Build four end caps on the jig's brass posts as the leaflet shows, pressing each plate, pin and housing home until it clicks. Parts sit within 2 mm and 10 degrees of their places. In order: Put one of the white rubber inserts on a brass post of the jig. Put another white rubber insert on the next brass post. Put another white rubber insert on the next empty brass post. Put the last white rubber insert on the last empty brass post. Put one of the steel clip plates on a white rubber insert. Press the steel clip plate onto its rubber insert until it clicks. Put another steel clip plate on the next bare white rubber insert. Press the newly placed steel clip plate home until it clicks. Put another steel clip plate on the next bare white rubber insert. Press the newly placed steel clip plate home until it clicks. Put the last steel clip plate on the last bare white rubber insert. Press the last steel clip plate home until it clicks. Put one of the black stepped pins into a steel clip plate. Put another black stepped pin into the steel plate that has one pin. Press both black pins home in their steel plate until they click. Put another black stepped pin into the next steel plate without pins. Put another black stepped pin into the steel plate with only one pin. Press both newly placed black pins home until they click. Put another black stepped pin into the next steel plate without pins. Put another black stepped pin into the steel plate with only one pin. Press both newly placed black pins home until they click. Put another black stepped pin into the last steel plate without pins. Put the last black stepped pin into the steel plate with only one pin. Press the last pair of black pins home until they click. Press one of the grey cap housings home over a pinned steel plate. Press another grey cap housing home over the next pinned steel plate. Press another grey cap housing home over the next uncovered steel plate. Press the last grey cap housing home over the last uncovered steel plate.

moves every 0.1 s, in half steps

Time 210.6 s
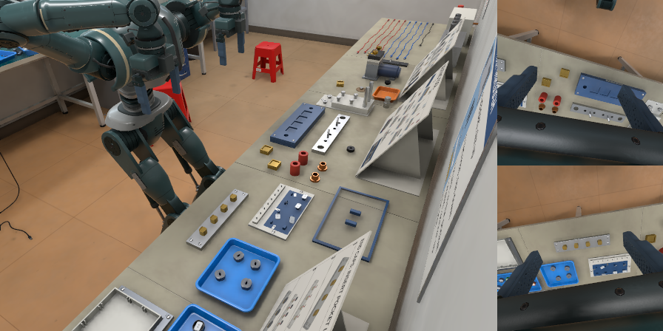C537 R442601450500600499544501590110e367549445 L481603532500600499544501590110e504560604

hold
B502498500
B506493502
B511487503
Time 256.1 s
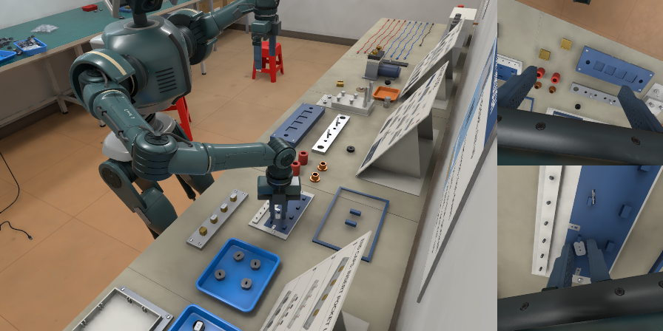C537 R514680426499600500600501496020e449604398 L508603523500600499538501592110e511568596

hold
R500500500500500500497
hold
R500500500500500500497
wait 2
R500500500500500500496
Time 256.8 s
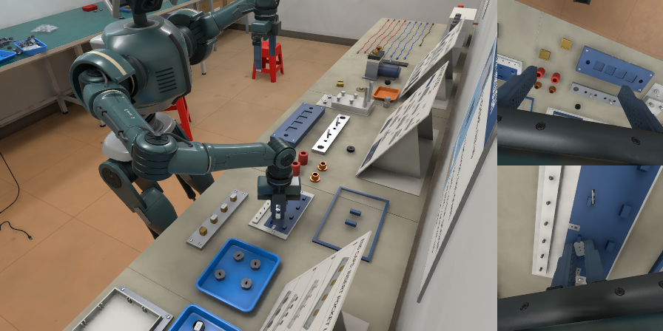C537 R514680426499600500600501496013e449604398 L508603523500600499538501592110e511568596

R500500500500500500509
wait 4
R500492500500500500504
R500484500500502500500
R501476498500514500500
R503474497500528500500
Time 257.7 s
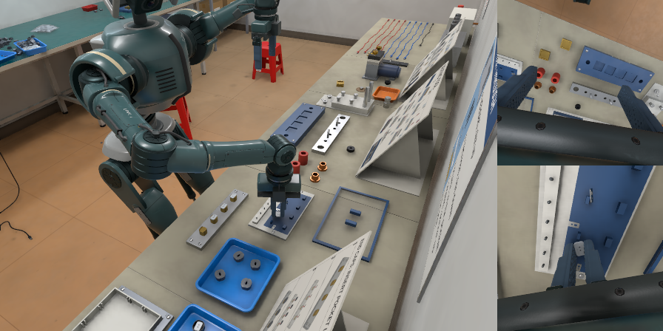C537 R514677426499600500600501491012e449603397 L508603523500600499538501592110e511568596

R505482494500546500500
R506496492500558500500
R504516495500550500500
R503530497498532499500
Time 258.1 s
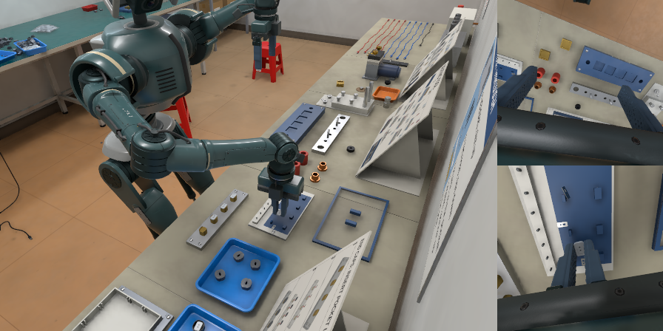C537 R515676425499600500590501456012e449603397 L508603523500600499538501592110e511568596

R501526498498514499500
R500516500
R500506500500500500500
R500502500500500500510
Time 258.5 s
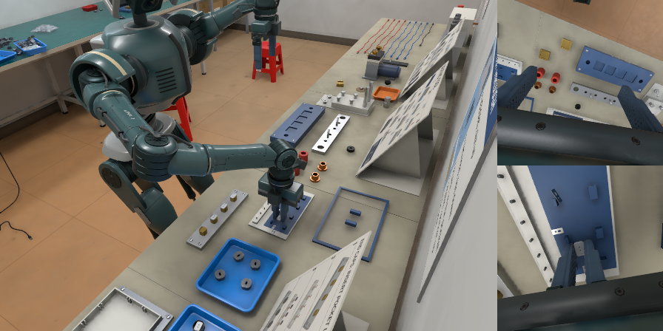C537 R516680425500600499587500450012e449605398 L508603523500600499538501592110e511568596

R500500500500500500507
hold
hold
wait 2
R500494500
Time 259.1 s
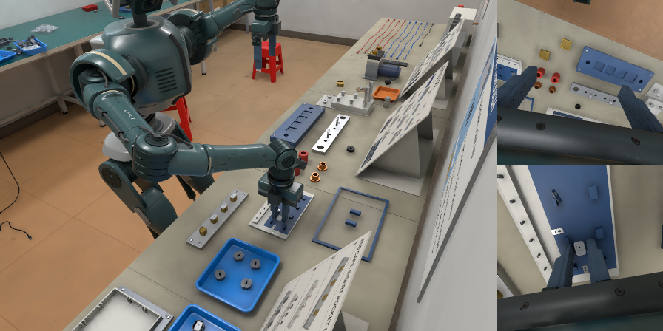C537 R516680425499600499587500450019e449605398 L508603523500600499538501592110e511568596

R500488500500496500508
R501488498500472500500
R501490498500446500500
R501492498500434500500
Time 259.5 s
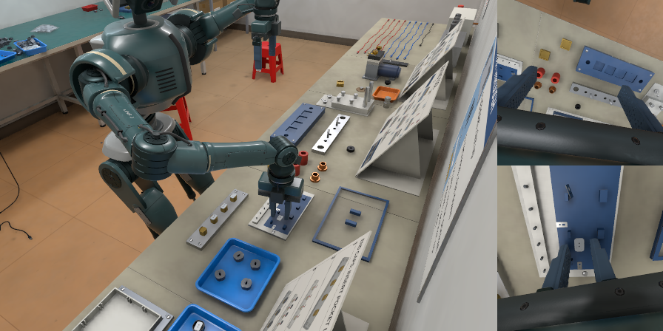C537 R516678424500600499597500475027e449604397 L508603523500600499538501592110e511568596

R500494500499432502500
R500494500499432502500e502490501
R500494500502430501500
R501496498502430501500
